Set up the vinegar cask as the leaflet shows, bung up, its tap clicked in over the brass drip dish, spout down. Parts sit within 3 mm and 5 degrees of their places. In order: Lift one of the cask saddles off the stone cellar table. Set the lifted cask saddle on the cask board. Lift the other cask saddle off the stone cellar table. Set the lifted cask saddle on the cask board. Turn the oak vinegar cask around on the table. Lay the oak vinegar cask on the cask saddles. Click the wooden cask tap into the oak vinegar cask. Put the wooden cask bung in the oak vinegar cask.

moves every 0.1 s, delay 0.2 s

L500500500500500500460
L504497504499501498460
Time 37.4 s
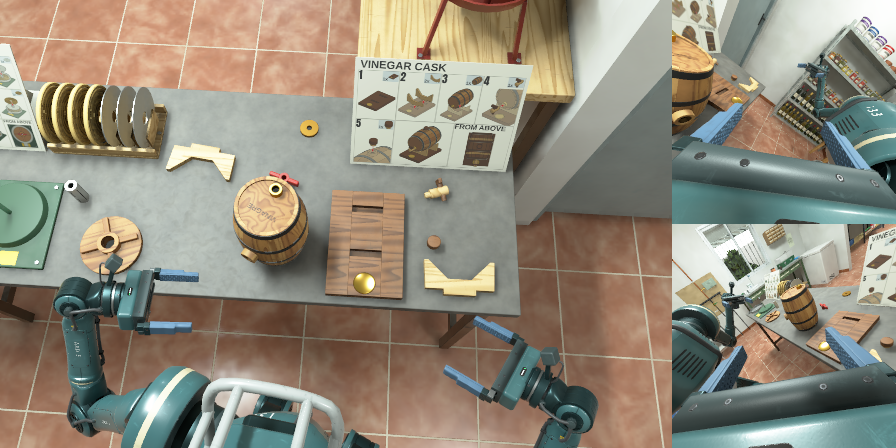C568 R557764295418520554557525578110e586809217 L433767317599516501507458410110e372817269

L511492510497502495460
L519487518494503491464
L526482524492505487500
L532478527491506485500
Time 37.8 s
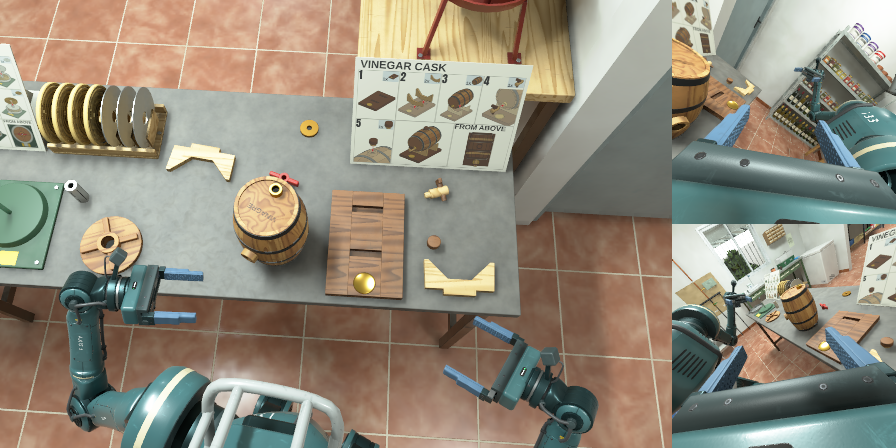C568 R557764295418520554557525578110e586809217 L436765320599511498503455411087e372816271

L535477528490506486500
L539478526490506487500
L543480523490506488500
L546483519491507491500
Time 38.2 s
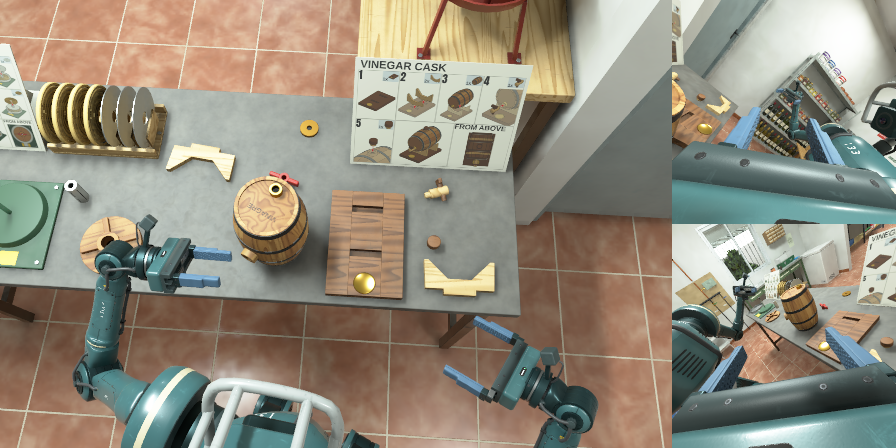C568 R557764295418520554557525578110e586809217 L450756332599489489484444419064e373814285

L548485514492507494500
L550487510493507495500
L551490507494507497500
L553493503495507499500
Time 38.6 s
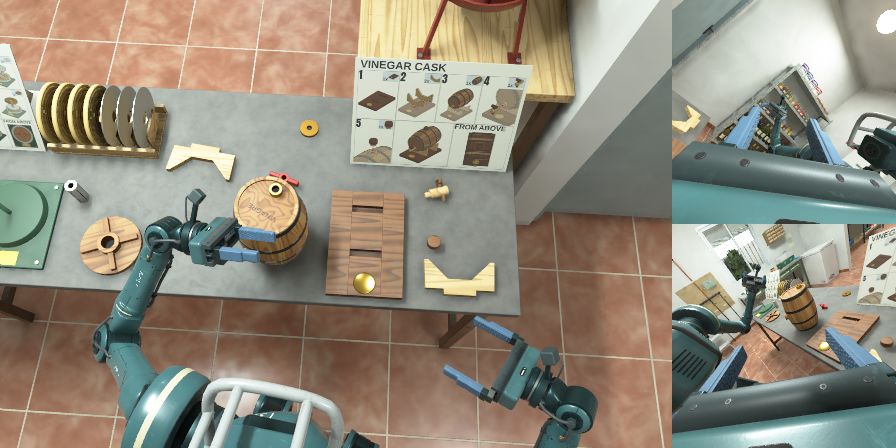C568 R557764295418520554557525578110e587809217 L471749339595476480469436429064e381811303

L552496499496507500500
L552499495497507502500
L552501492498506503500e539496519
L552504489499506504500
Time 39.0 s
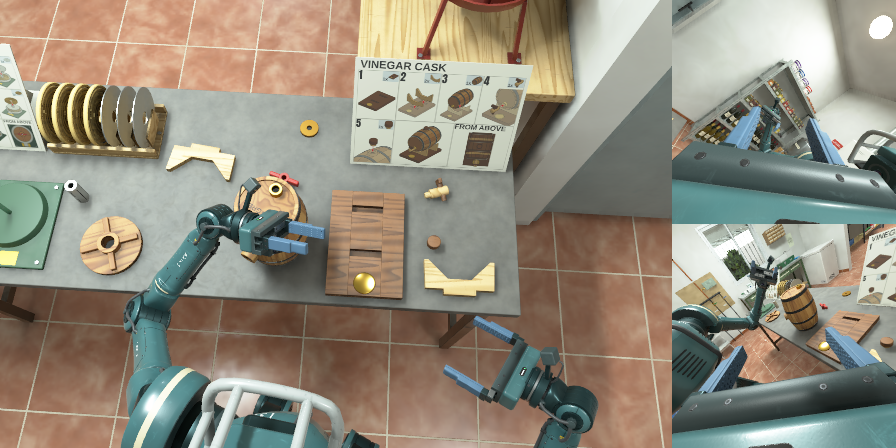C568 R557764295418520554557525578110e587809217 L494747340592472472461432438064e396809317

L551507486500506505500
L550510484501505506500
L548513482502505507500
L547517480503505508500
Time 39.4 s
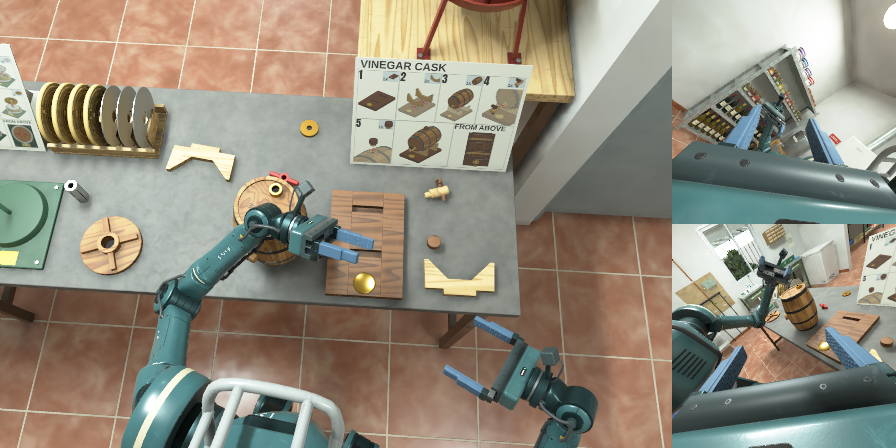C568 R557764295418520554557525578110e586809217 L517749335590478463460429442064e413806325

L547521480505505508500
L545527481506504509500
L542532481508503510500
L538536482510503511500
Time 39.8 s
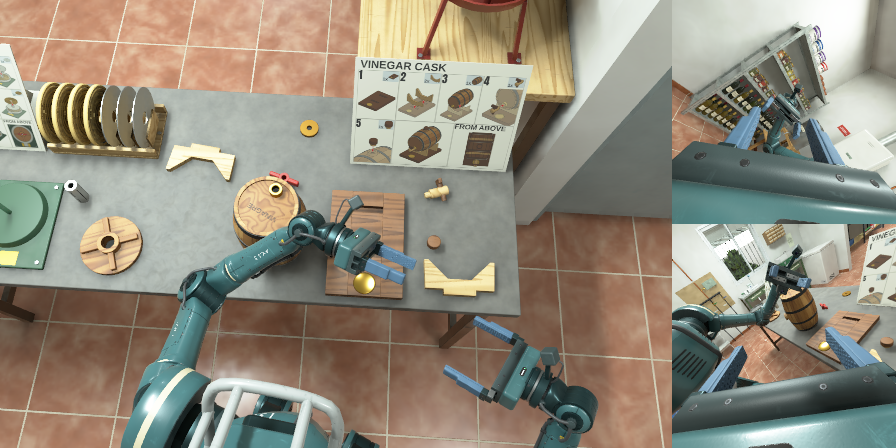C568 R557764295418520554557525578110e586809217 L537758328589491456464428441064e427802328

L534540483511502511500
L531544486512501511500
L528546490514501511500
L523546495515500510500
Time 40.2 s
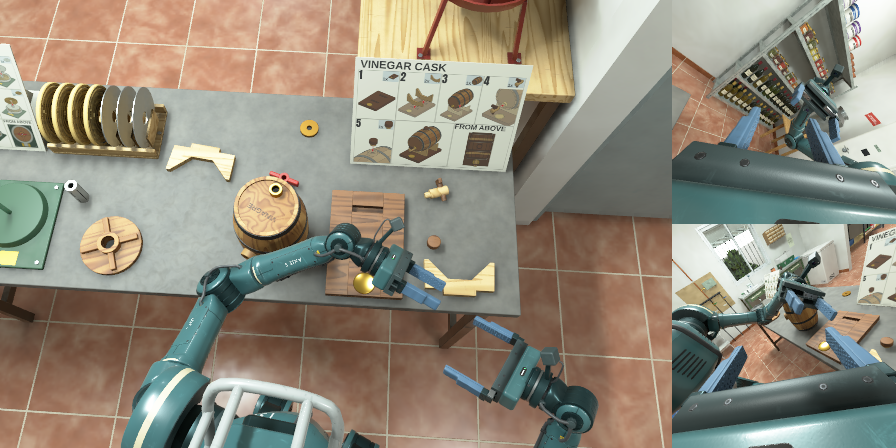C568 R557764295418520554557525578110e586809217 L553774320587512453473432432064e438798329

L519545501516500510500
L515543508516499509500
L511542512517499509500e511496498
L507540517517499508500e509496499
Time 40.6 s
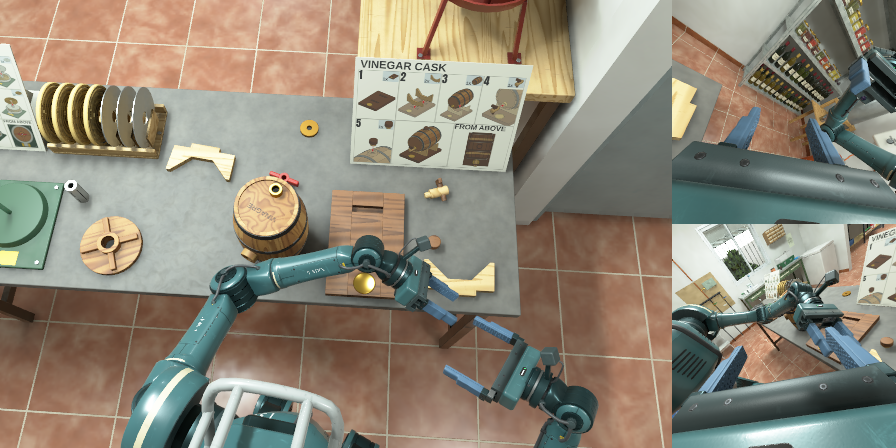C568 R557764295418520554557525578110e586809217 L563794319583536458482446418064e446795329

L505538520517499507500
L503536523517498507500
L502536525517498507500
L501535526518498506500
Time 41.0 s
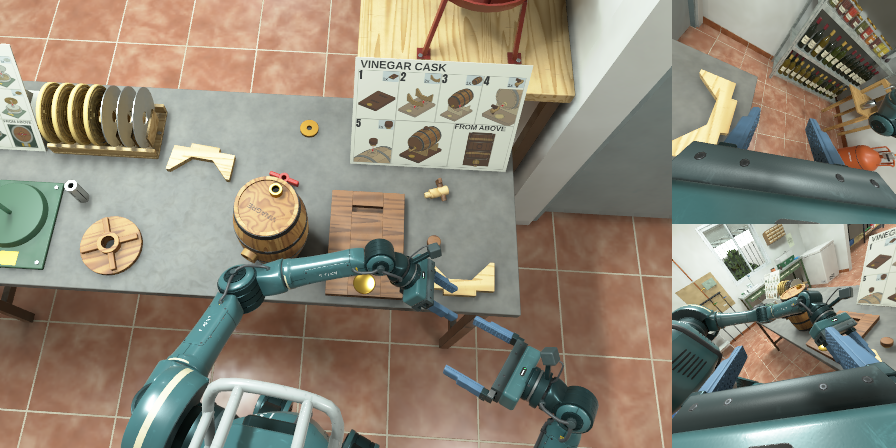C568 R557764295418520554557525578110e587809217 L566812327578555471488467406064e450793329

L500535527518498506500
L500530523515498506500
L500520515510499504500
L500512509506499502500
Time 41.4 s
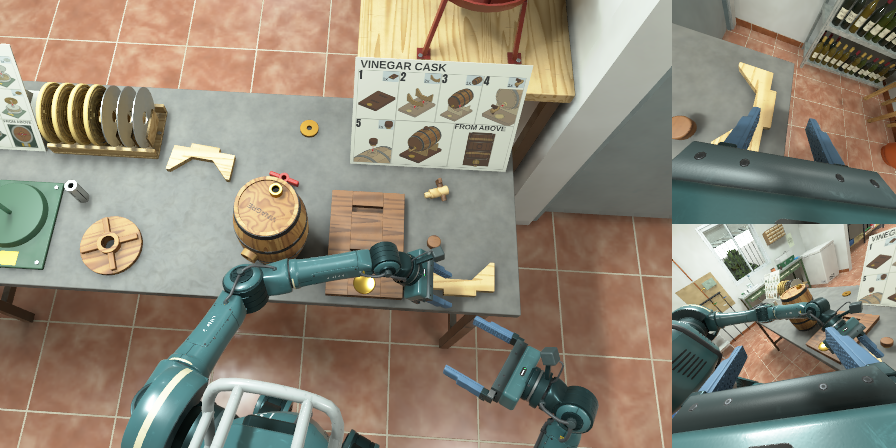C568 R557764295418520554557525578110e587809217 L566827339573568489493491401064e453791328

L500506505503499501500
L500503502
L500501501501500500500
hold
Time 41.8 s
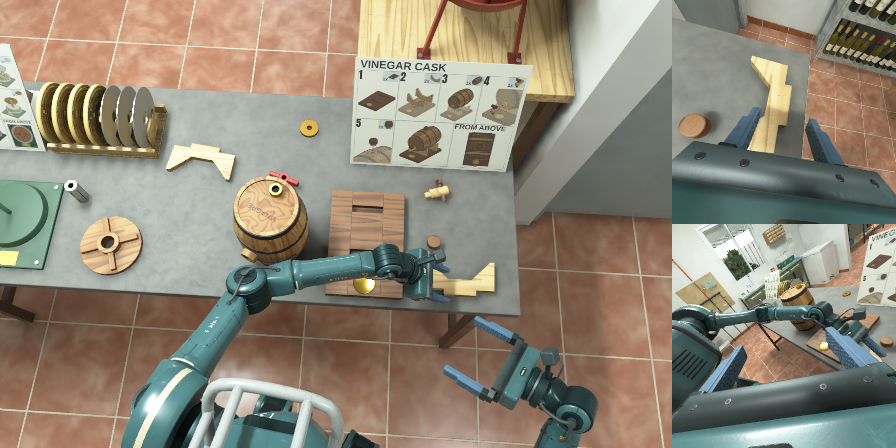C568 R557764295418520554557525578110e587809217 L566832342571571495494499400064e454791328

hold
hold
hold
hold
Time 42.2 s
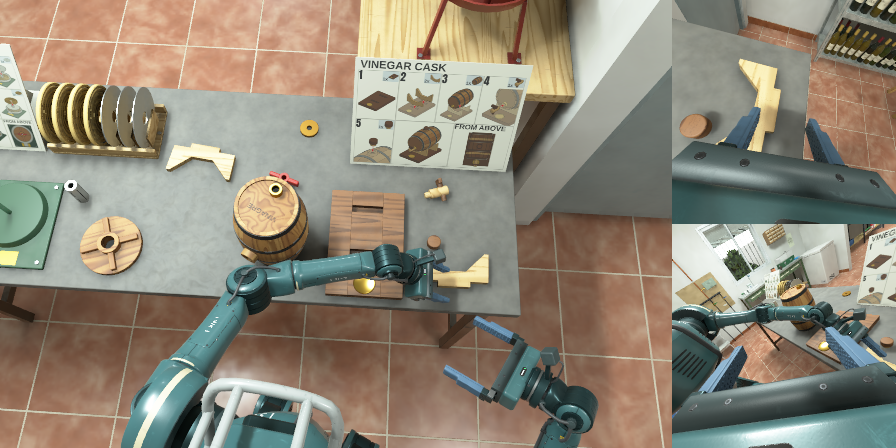C568 R557764295418520554557525578110e587809217 L566832342571571496494500400064e454791328

L494502510500499500500
L490504519500498501500
L491503516
L496500507
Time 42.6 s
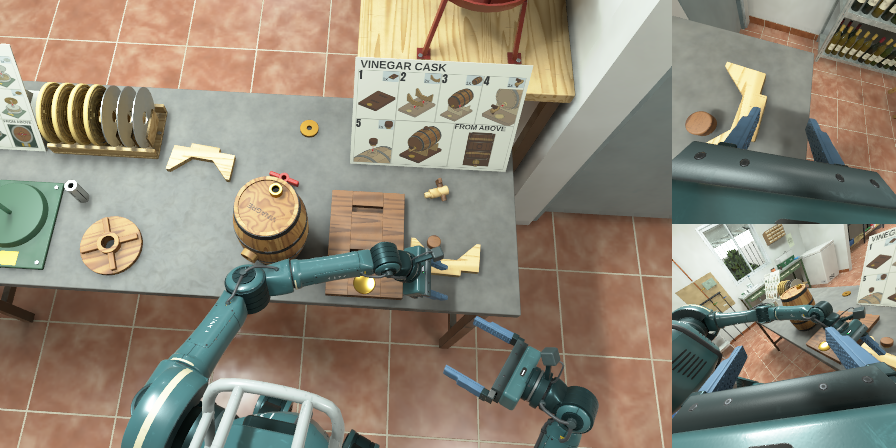C568 R557764295418520554557525578110e587809217 L564833345571571497495500400064e454791328

L499500503
hold
hold
L500500500
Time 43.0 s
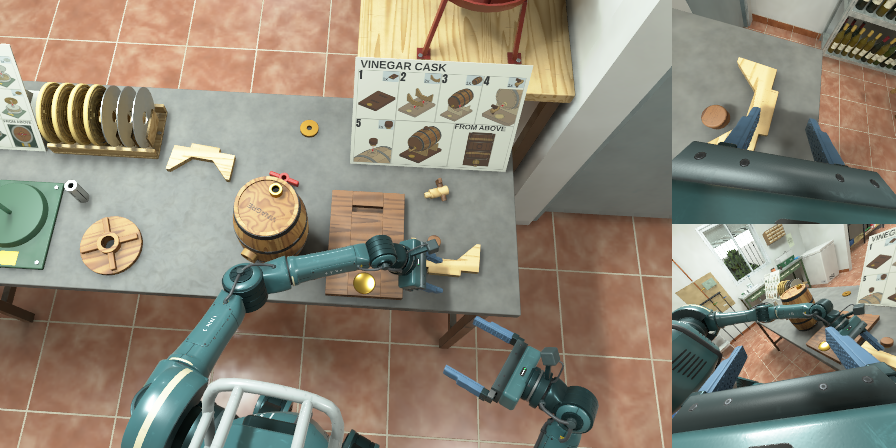C568 R557764295418520554557525578110e587809217 L562833349570571497496500400064e452791329

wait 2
L491500515500503499500
L483500528500505499500
L485500524499504499500
L493499511
L498500504500501500500
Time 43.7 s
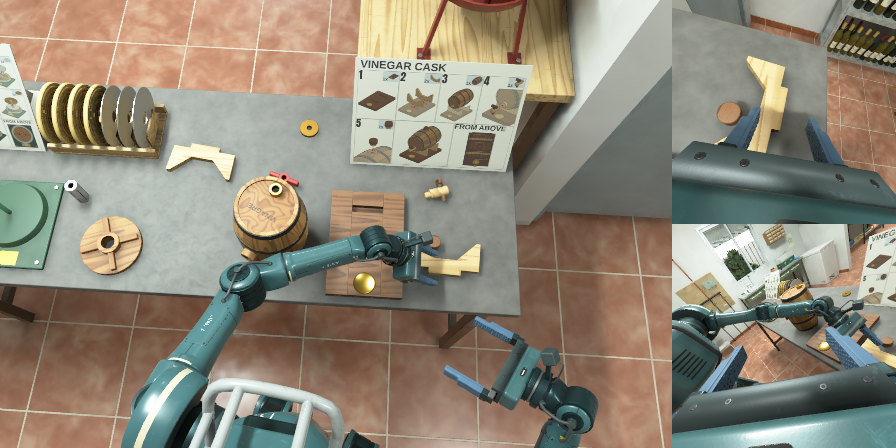C568 R557764295418520554557525578110e587809217 L558833355570571495492500400064e451791329

L499500502
L500500501
hold
L500500500
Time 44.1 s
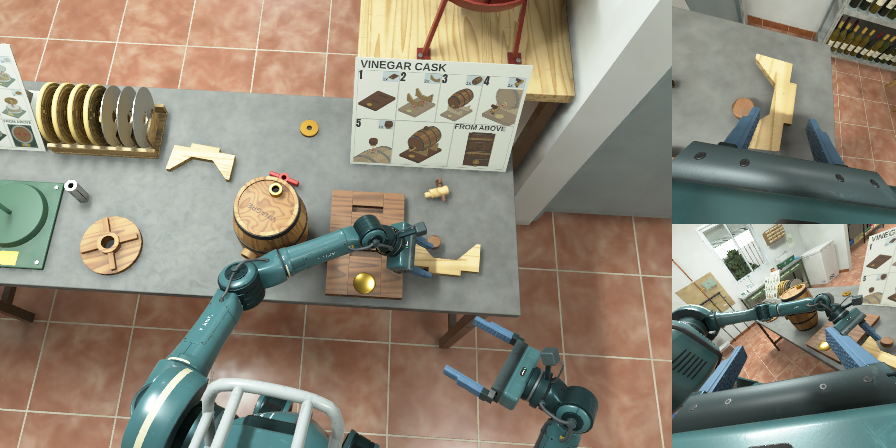C568 R557764295418520554557525578110e587809217 L556833358571570492490500401064e451790330

hold
hold
L512512499
L524524499501499501500
L525524497
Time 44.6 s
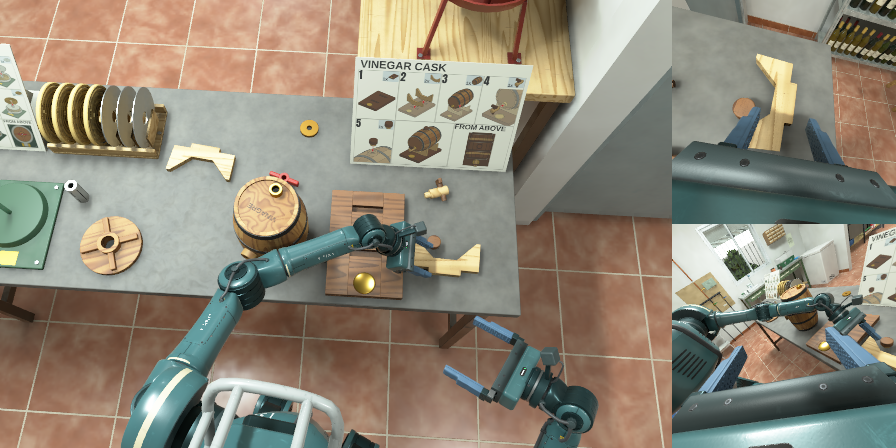C568 R557764295418520554557525578110e587809217 L557834359571570493490500400064e451790330

L518517498
L508509499
L502506500
L501505500499500500460
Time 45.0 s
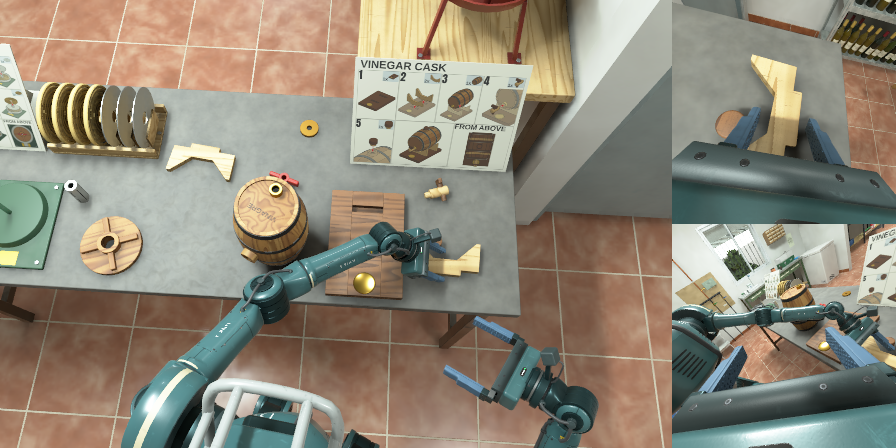C568 R557764295418520554557524578110e587809217 L566842358570571494491501400064e464790323

L500505499499500500460
L500505499499500501460
L499503500499500501460
L500500500499500500460
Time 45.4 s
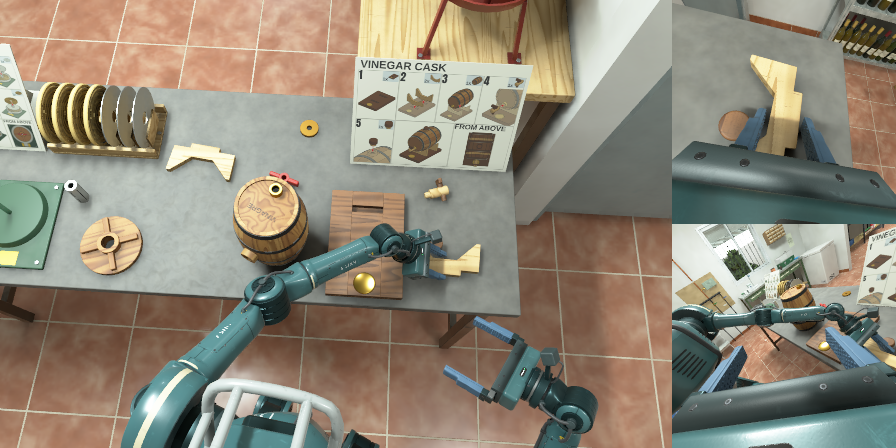C568 R557764295418520554557525578110e586809217 L566843358570571495491502400045e465790322

hold
hold
hold
hold
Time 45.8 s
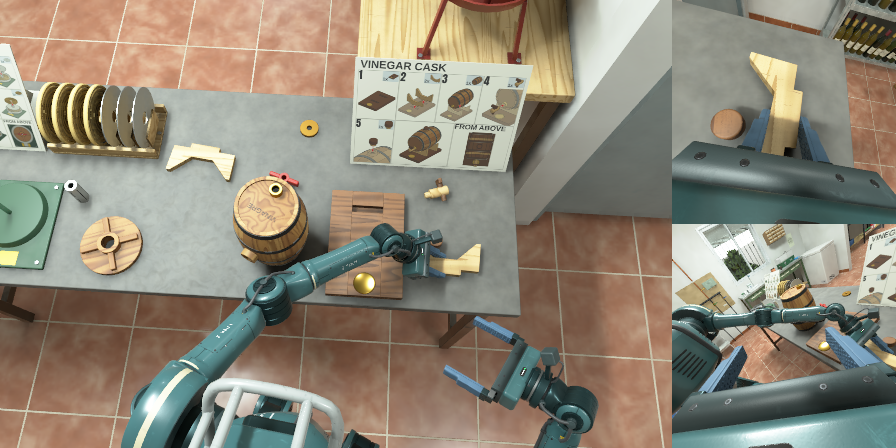C568 R557764295418520554557525578110e587809217 L566843358570571494491501400039e465790322

hold
hold
L499490500
L499478500
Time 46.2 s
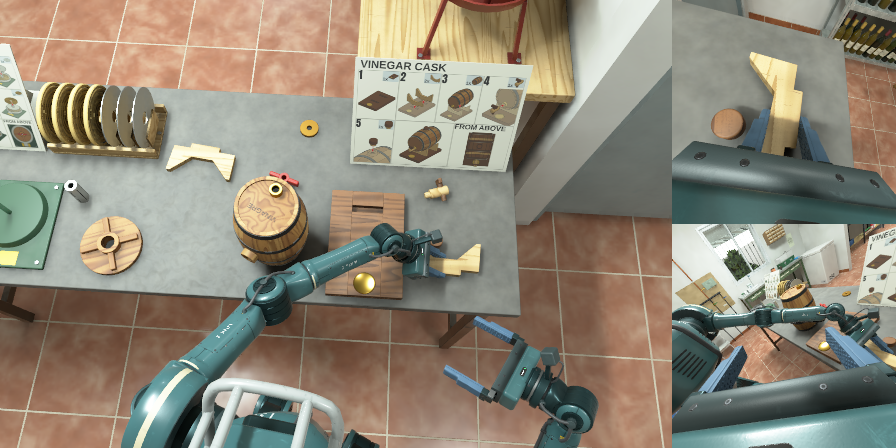C568 R557764295418520554557525578110e587809217 L566843358570571494491501400039e465790322

L500463500
L500455499
L500451500
L499452500500501500500
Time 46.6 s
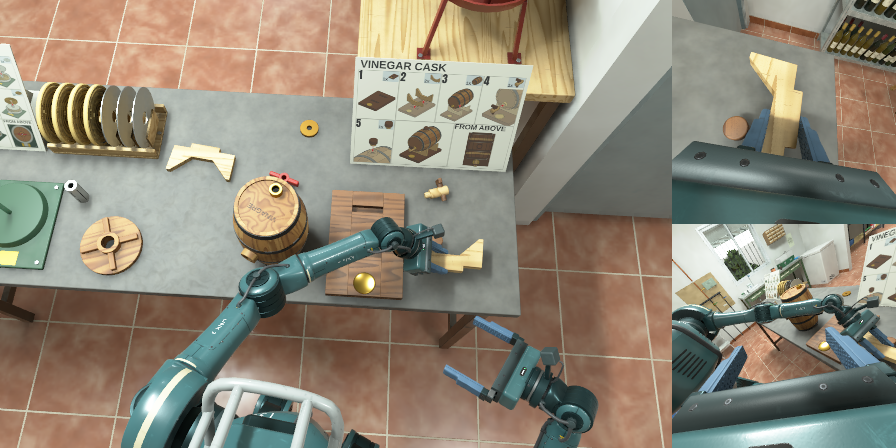C568 R557764295418520554557525578110e587809217 L566831358570571494492500400039e462787325

L500450499
L500451500
L500451500500500500500
L500451500
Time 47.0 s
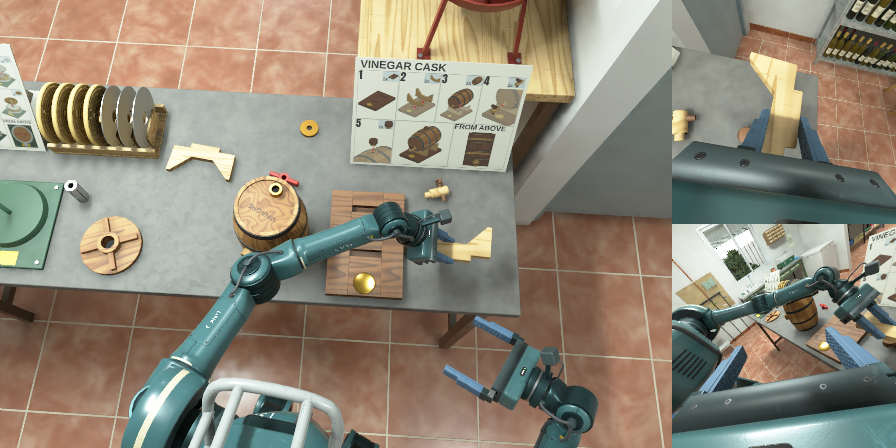C568 R557764295418520554557525578110e587809217 L566810358570571494491500400039e459778330

L500451499
L500453499
L500464499
L500476500
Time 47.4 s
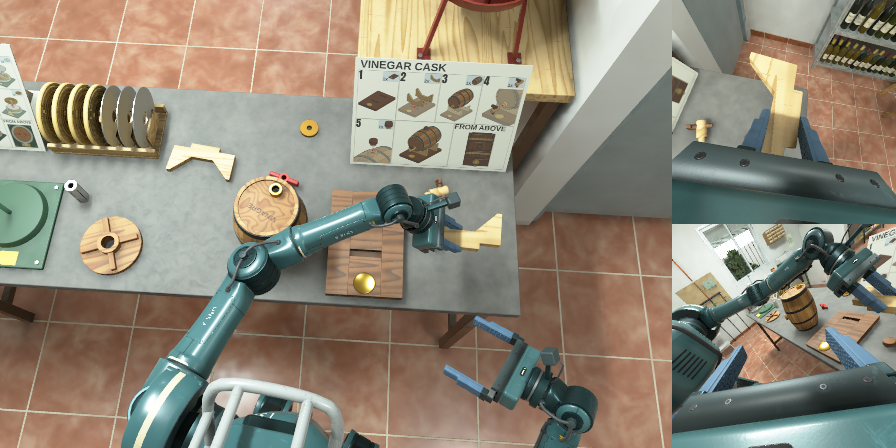C568 R557764295418520554557525578110e587809217 L566788358570571494491500400039e460767332

L500488501
L500494501
L500497500
hold
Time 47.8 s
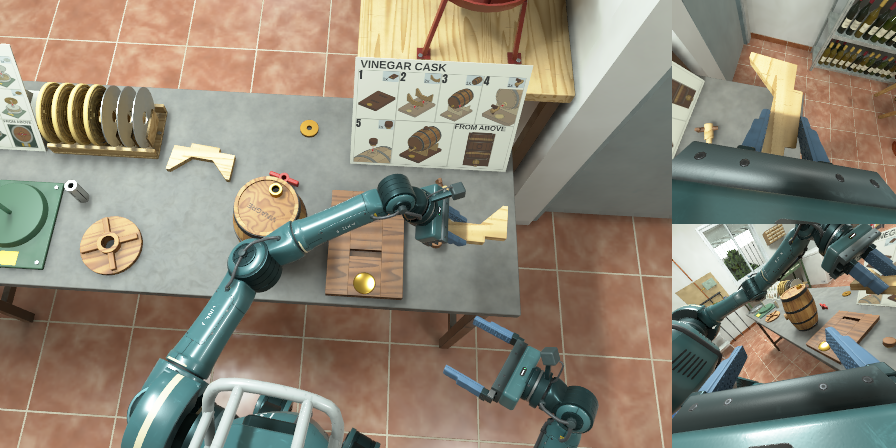C568 R557764295418520554557525578110e587809217 L566779358570571494491500400039e462760332

hold
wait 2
B504500502
L500499500 B515500507
B530501513
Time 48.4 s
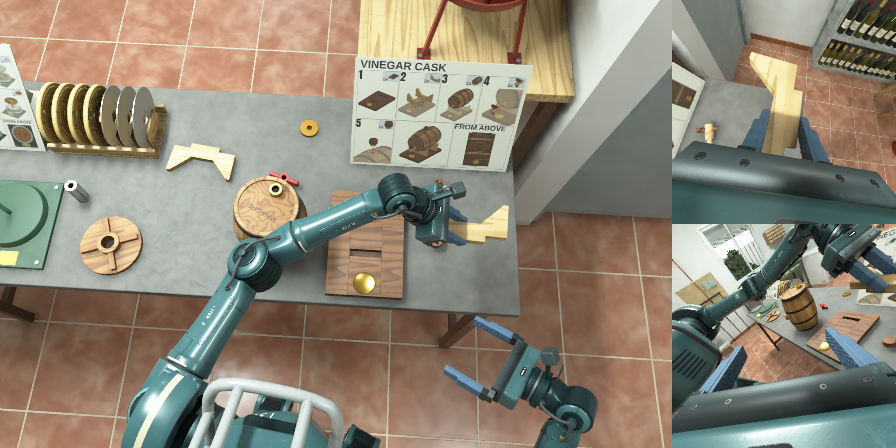C568 R557764295418520554557525578110e587809217 L566778357570571494491500400039e462759332

L501502503500500501500 B543502519
B553503523
B556503524
B553502524
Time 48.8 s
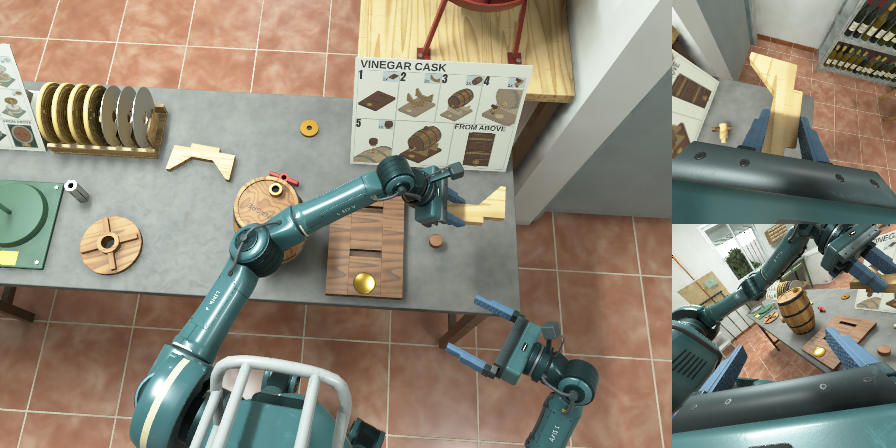C568 R559764308416520551554524580110e591809232 L566778371570571497495501400039e463759342

B545501521
B534501515
B519501508
hold
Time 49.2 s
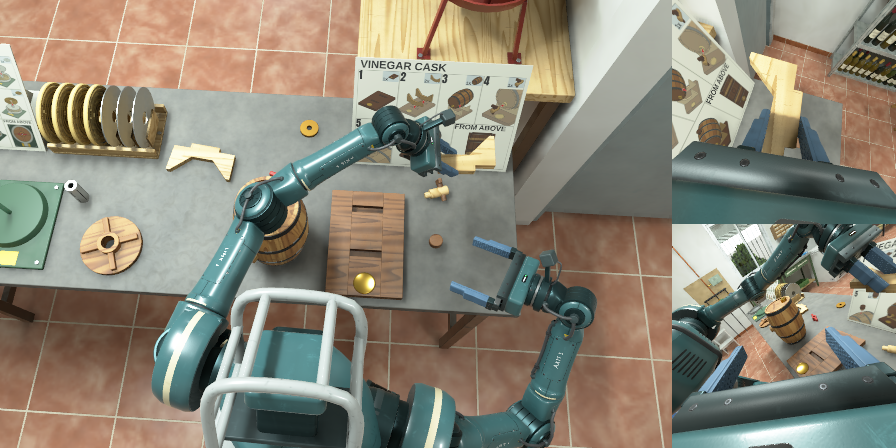C568 R562764337413520544548525584110e599809262 L564778400570571501502500400039e463759362

hold
hold
hold
hold
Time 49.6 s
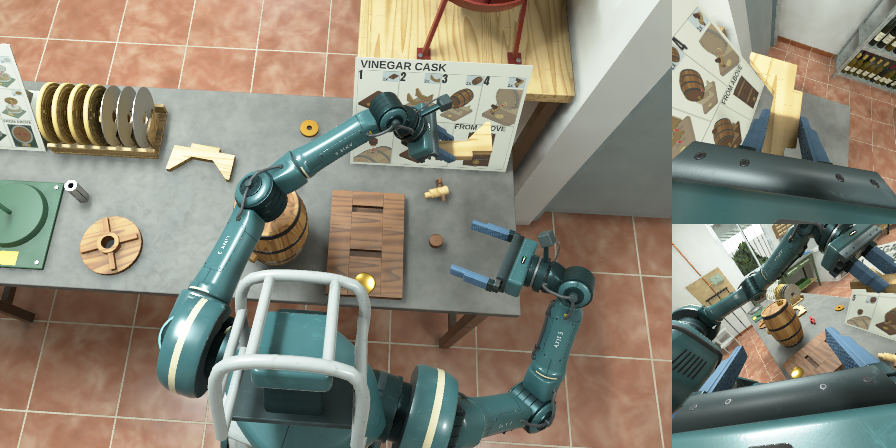C568 R562764342412520543547525585110e601809269 L563778405570571503503500400039e463759367

hold
hold
R499501506496500500460 L496497499503503500500
R497501513492499501460 L492495499505507499500
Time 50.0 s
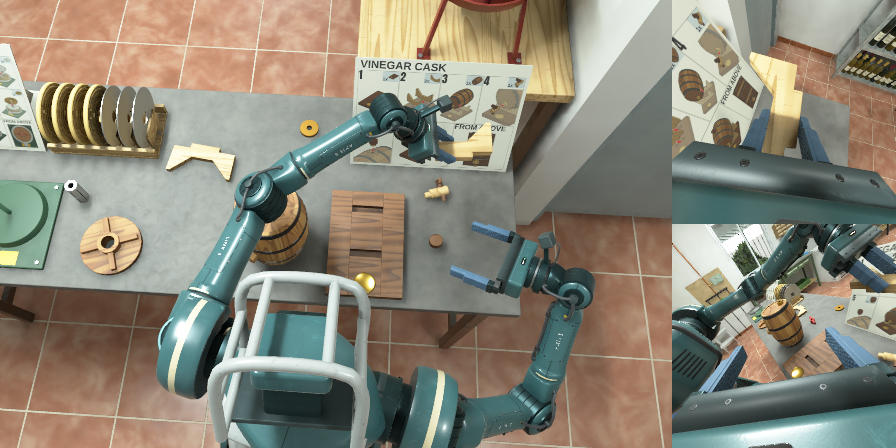C568 R562764342412520543547525585110e601809268 L563778405570571503503500400039e463759367

R495501519488498501460 L488492499508510498500
R493502524485498501460 L485491498510513498500
R493502527484498502460 L482490497511514499500
R493501527484498502460 L480491496511515499500
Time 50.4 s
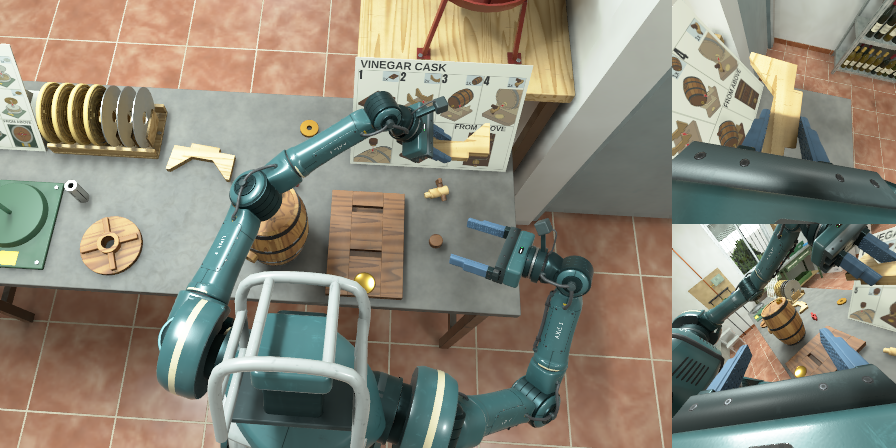C568 R560765347411524539545535582091e603805273 L560776405571570501494508401039e459759368

R493501527483498501500 L478494494511515499500
R494502527483498501500 L475497493510516498500
R494502526484498501500 L472499493509516498500
R493501526484499502500 L469500492509516498500
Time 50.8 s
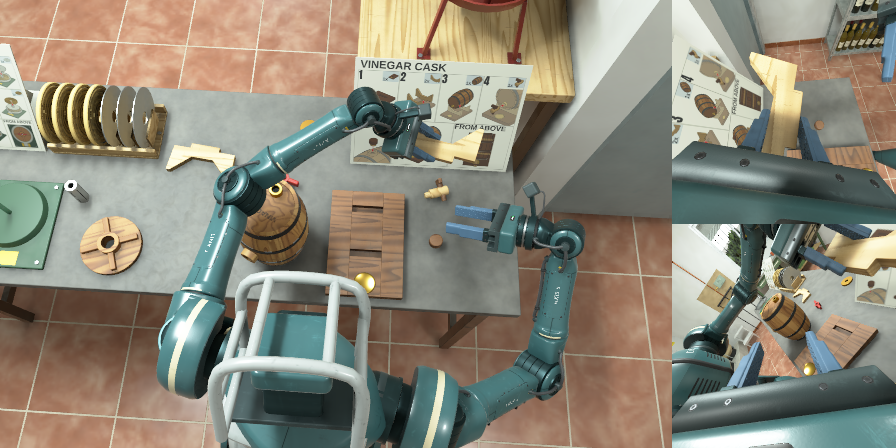C568 R557765359409531529541555572055e604798287 L552773403572570498473525407039e451761371

R493500526484499502500 L465503489508516497500
R493501526484498501500 L461505487507516496500
R493501527483498501500 L456507485506516495500
R493501526484498501500 L454507484504515494500
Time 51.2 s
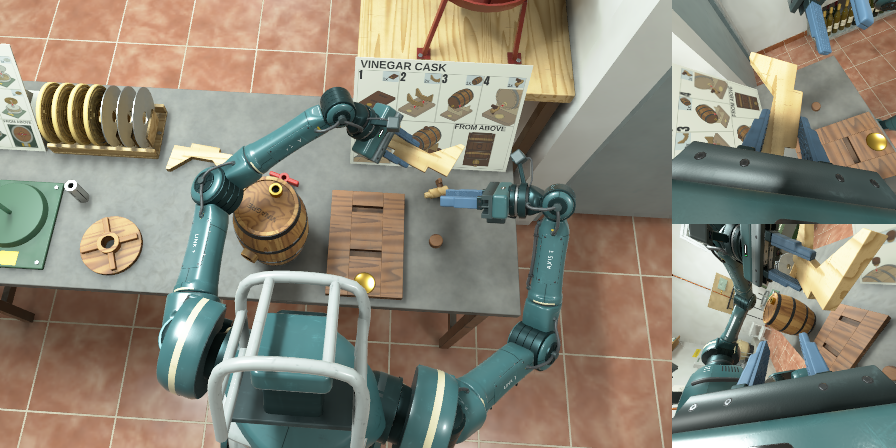C568 R555766371408534518538573557042e600791300 L538773399573568490453539421039e438765372

R495500519488499501500 L464506487502510494500
R497500513492499501500 L476504491500506496500
R499500507496500500500 L488503494500504498500
R500500503498500500500 L494501497500502499500
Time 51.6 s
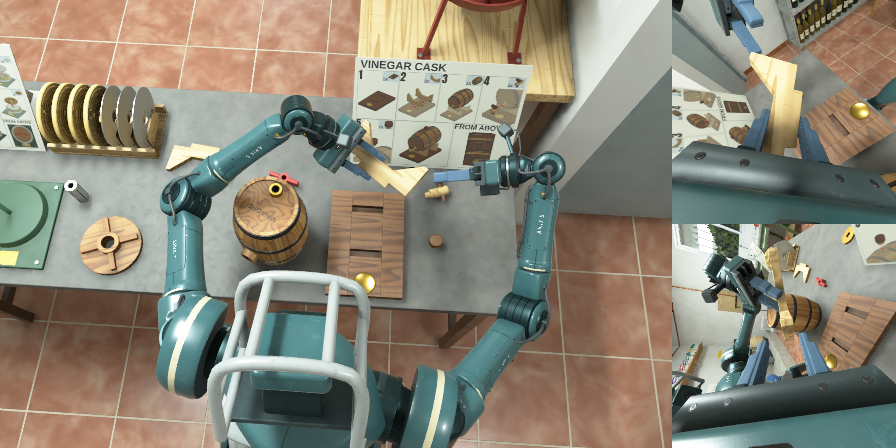C568 R552766381407535506535585540042e594783312 L520776392575563480442549435039e420774370

R500500501
L499500500
L500500500500500499500
L500500500
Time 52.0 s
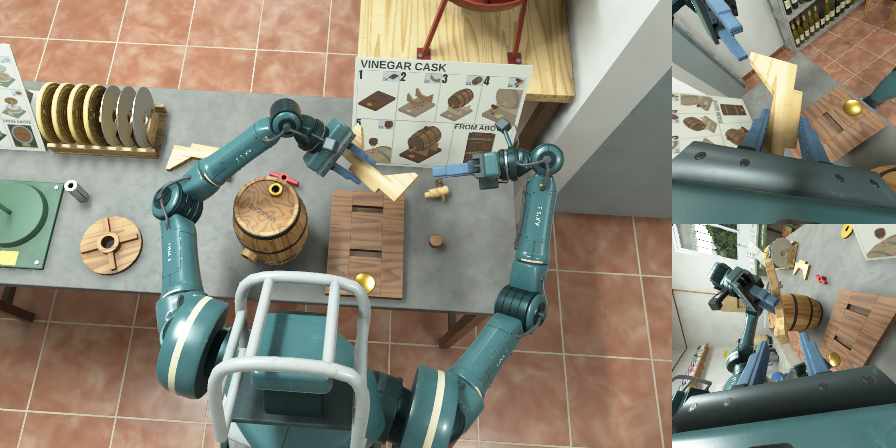C568 R551766383406535504534587536042e592781315 L516777390575562477440550437039e417775369

hold
hold
R492502498500501500500
R482505495
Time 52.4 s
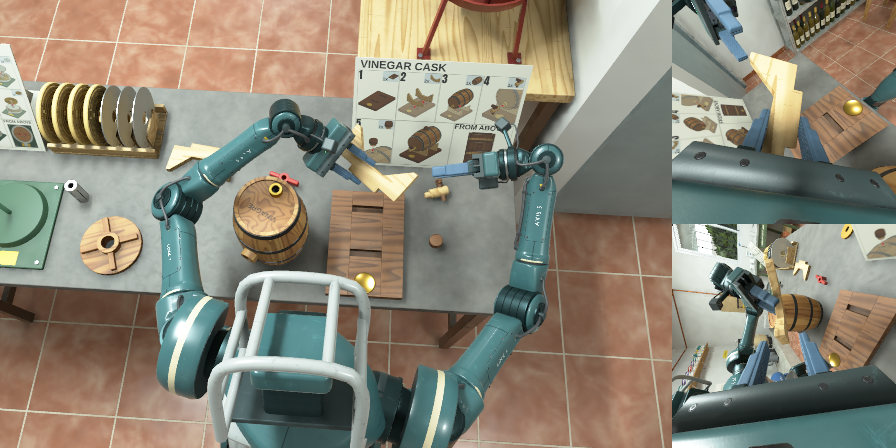C568 R551766383406535504534587536042e592781315 L516777390576561477441550437039e417776369

R472508495500501500500
R465511497e492520496
R461513499501501501500e488520501
R463513502
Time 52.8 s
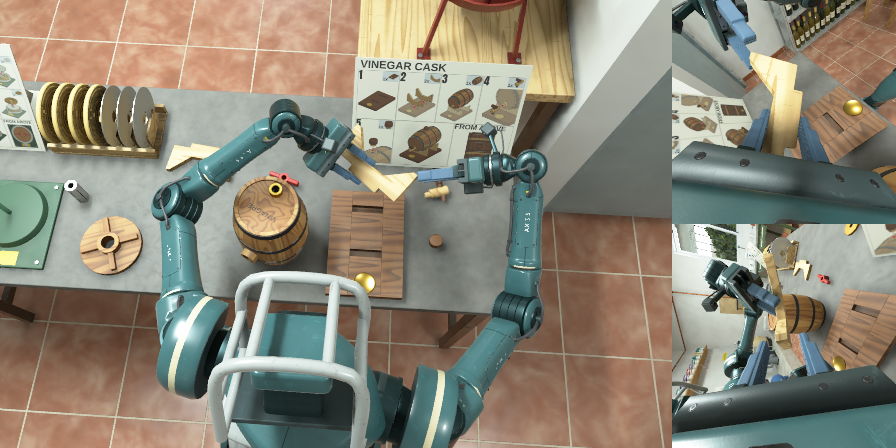C568 R542769382407535506535587536042e592785313 L516777390576561477441550437039e417776369

R471511502500500500500
R480508501
R490504501
R497501500
